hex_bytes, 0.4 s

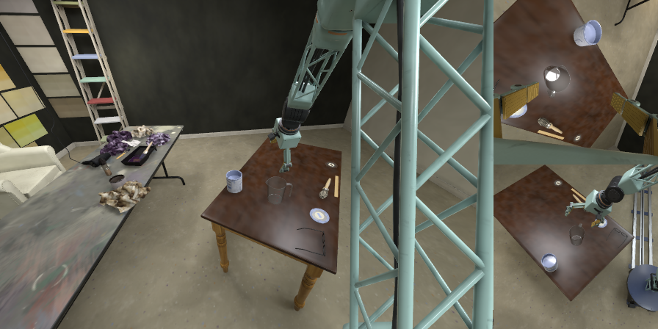R 168 498 815, -4 89 46, -19 -46 87, 176. Camera 1604, 0 56 83, 100 0 0

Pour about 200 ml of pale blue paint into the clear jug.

9FE7EC9987227FBB7B000
